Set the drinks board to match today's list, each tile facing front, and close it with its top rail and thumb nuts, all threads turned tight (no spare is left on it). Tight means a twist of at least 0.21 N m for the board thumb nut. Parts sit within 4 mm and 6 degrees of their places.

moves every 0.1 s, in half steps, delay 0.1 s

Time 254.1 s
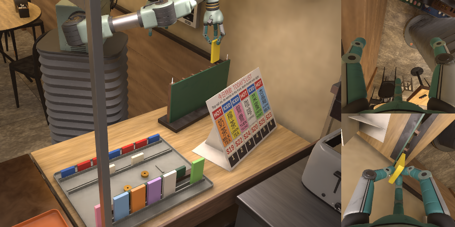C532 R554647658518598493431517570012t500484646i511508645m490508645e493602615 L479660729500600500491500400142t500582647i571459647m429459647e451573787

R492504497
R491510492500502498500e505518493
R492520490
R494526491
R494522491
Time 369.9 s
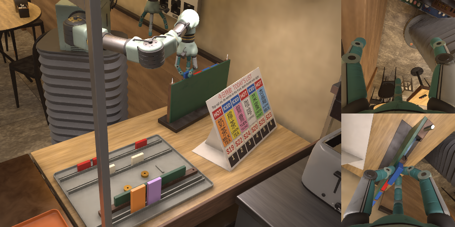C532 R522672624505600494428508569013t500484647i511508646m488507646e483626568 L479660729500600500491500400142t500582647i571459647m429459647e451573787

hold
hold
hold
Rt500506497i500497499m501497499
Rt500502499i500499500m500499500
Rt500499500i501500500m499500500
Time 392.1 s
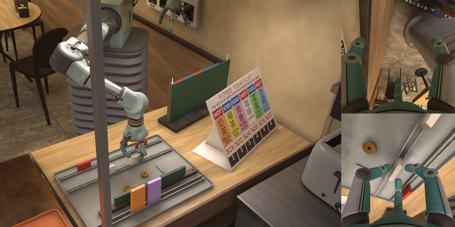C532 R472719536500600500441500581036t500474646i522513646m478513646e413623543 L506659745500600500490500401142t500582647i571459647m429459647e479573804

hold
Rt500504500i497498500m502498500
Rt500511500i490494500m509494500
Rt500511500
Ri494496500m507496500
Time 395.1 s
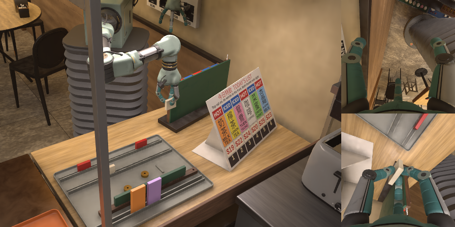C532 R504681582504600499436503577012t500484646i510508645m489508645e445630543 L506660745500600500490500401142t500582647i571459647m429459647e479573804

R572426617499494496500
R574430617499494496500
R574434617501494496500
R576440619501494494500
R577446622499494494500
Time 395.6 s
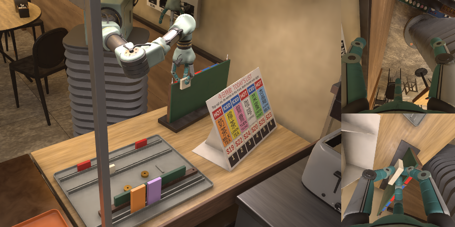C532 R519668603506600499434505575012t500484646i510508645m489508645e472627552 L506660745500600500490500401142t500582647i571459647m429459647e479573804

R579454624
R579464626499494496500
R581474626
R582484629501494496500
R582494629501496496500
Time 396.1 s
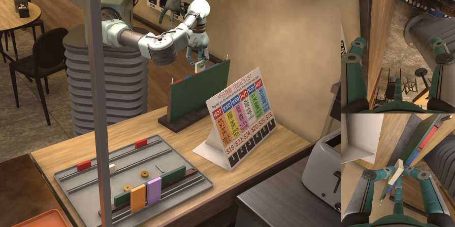C532 R536660626509600499431507572012t500484646i510508645m489508645e496621570 L506660745500600500490500401142t500582647i571459647m429459647e479573804

R582500629501496494500
R581508626
R581512624501496496500i499496499m502496498
R578514620
R571516613
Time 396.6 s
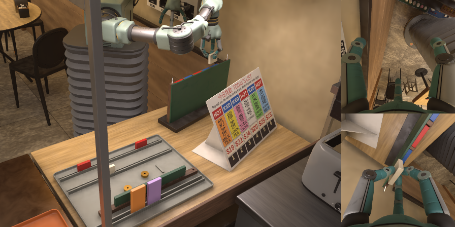C532 R552660651511599499429508570012t500484646i510508645m489508645e511619593 L506660745500600500490500401142t500582647i571459647m429459647e479573804

R559514592
R544512571
R527506541
hold
R503498505500500498500
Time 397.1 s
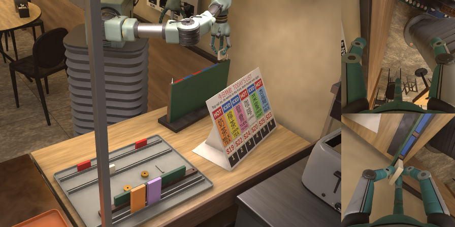C532 R564663668511599499429508570012t500484646i510507645m489508645e518619612 L506660745500600500490500401142t500582647i571459647m429459647e479572804

R498498500
hold
hold
hold
hold
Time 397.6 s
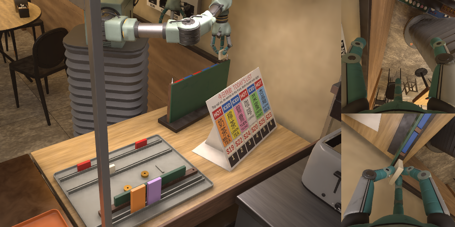C532 R565663669512599499429509570012t500484646i510507645m489508645e519619613 L506660745500600500490500401142t500582647i571459647m429459647e479572804

R497498495
hold
R497498493i499496499m501496499
hold
hold
hold
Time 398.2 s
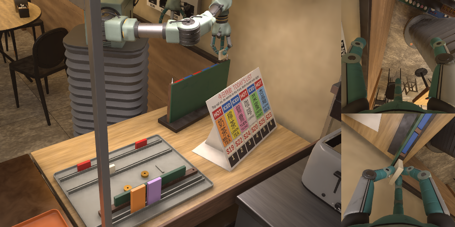C532 R565663669512599499429509570012t500483646i510507645m489508645e518619613 L506660745500600500490500401142t500582647i571459647m429459647e479572804

R494512497500504502500
R495524495500506502500
R493528493
R494518491
R494508491
R494502491
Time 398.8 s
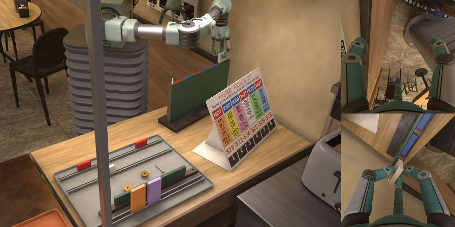C532 R564667668511599499431508571012t500483646i510507645m489508645e518622612 L506660745500600500490500401142t500582647i571459647m429459647e479573804

R497504491498500502500
R501510496495500505500
R504522499494500509500
R506530501494502511500
R504524501496502509500
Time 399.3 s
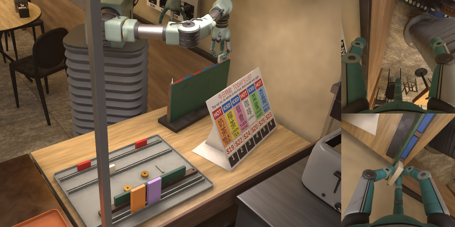C532 R565669667508600496430508571012t500483646i510507645m489507645e519622613 L506660745500600500490500401142t500582647i571459647m429459647e479572804

Rt500506498i498497498m502498499
hold
R496500497
hold
hold
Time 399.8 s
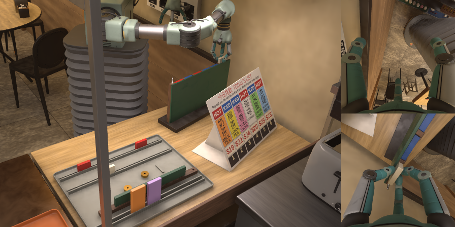C532 R565672668504600495431506572012t500484647i510508645m490508645e519623615 L506660745500600500490500401142t500582647i571459647m429459647e479572804

Rt500504498i499498499m501497499
Rt500501500i500499500m500499500
Rt500499500i501500500m499500500
Rt500498500i502501500m498501500
Rt500497500i503502500m497502500
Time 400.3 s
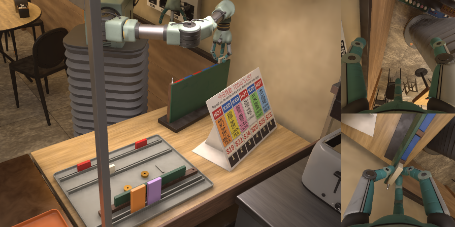C532 R565672668504600495431507572014t500482647i510508645m489508645e519623615 L506660745500600500490500401142t500582647i571459647m429459647e479572804

Rt500496499i504502500m496502500
Ri504502500
Rt500498500i504501501m496501501
R496492497i504501501m496501501
R496470497i504501501
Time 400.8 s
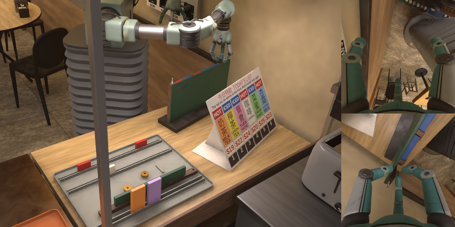C532 R565672668504600495431507572023t500478647i515510645m485510645e519623615 L506660745500600500490500401142t500582647i571459647m429459647e479572804

R494448489t500499500m497501501e500472502
R481438460i503501501e492466468
R465444425m497501501e482472430
R449460389500500500500e471484393
R440478369t500499500i501500500
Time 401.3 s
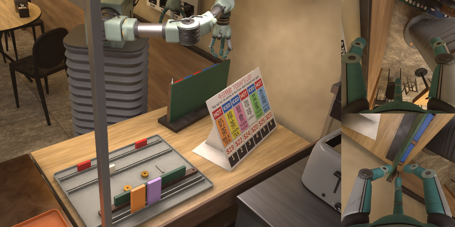C532 R563664662505600495431507572029t500477647i519512646m481512646e518619611 L506660745500600500490500401142t500582647i571459647m429459647e479573804

R436490358i501500500
R435496356498502500500m499500500
R434496358
R434498358496502499500t500499500i501501500
R434498358
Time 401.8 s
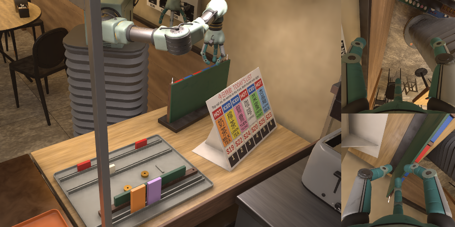C532 R551662635505600495431508572031t500476647i520512646m479512647e508618586 L506660745500600500490500401142t500582647i571459647m429459647e479573804

R434502358496504499500t500499500i501501500m499501500
R435504356
R434508358498504500500t500499500i501500500m499501500
R434512358498504498500
R434514360496504497500t500499500i501500500m499500500
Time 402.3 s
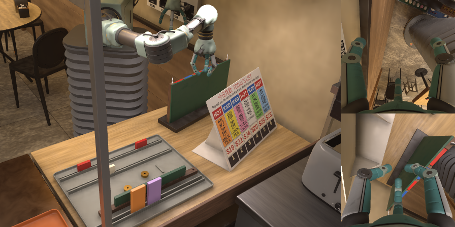C532 R540663611506600493433509573034t500475647i521513647m478513647e490619564 L506660745500600500490500401142t500582647i571459647m429459647e479573804

R434518360496504497500
R436522360496504497500t500499500i501501500m499500500
R436526360496504497500
R436530360496506497500
R436532362
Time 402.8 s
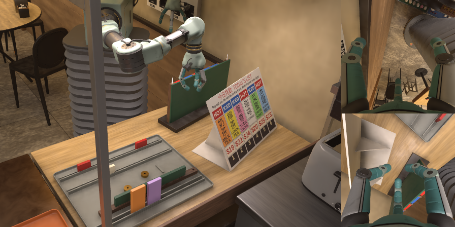C532 R526668581508599491435512575036t500474647i523513647m477513647e467622549 L506660745500600500490500401142t500582647i571459647m429459647e479573804

R438534363494504497500
R437534365494504497500
R437534365494504497500
R435534364496506497500
R435534364496506497500
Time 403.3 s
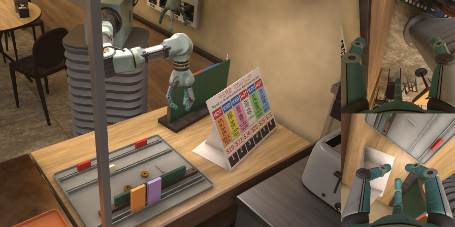C532 R515675555509599488437515577036t500474647i523513647m477513647e444625542 L506659745500600500490500401142t500582647i571459647m429459647e479573804

R436534362
R438532363496504497500
R438534363496504497500
R437532365494504497500
R437534365
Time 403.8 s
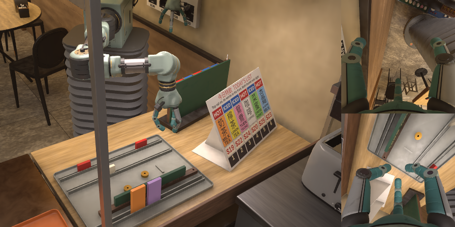C532 R504681531510599487440517578036t500474647i523513647m477513647e427626541 L506659745500600500490500401142t500582647i571459647m429459647e479573804

R435534364496504497500
R435534364496504497500
R435532364
R438532363
R437532365
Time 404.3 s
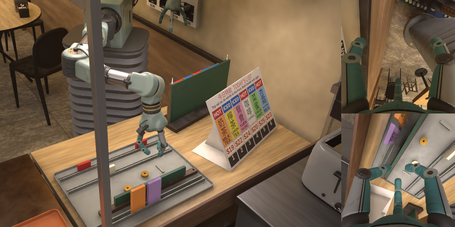C532 R491689502511598485442519579036t500474647i523513647m477513647e420626542 L506659745500600500490500401142t500582647i571459647m429459647e479573804

R440532369
R443530380
R453524400496500499500
R461518424
R476508453
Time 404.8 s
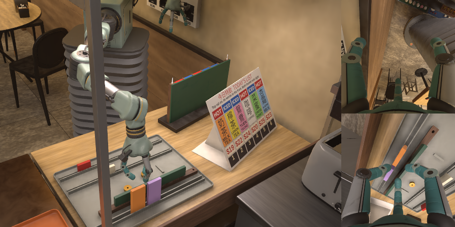C532 R480695479511598485442519579036t500474647i523513647m477513647e427628541 L506659745500600500490500401142t500582647i571459647m429459647e479573804

R486502477
hold
hold
hold
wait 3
R499496504
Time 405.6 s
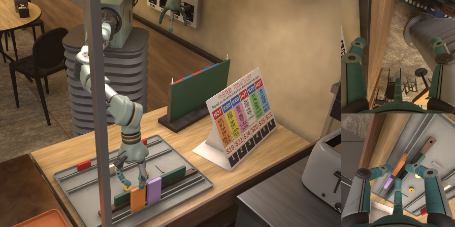C532 R478697474511598484442520579036t500474647i523513647m477513647e431629541 L506659745500600500490500401142t500582647i571459647m429459647e479573804

R499496506
R499496506
hold
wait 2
R497508504
R497520504
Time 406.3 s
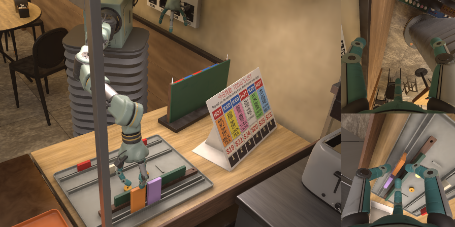C532 R478697475511598484442520579036t500474647i523513647m477513647e430629541 L506659745500600500490500401142t500582647i571459647m429459647e479573804

R497530506500502498500
R499534506
R499534506
R499530504
R497520504
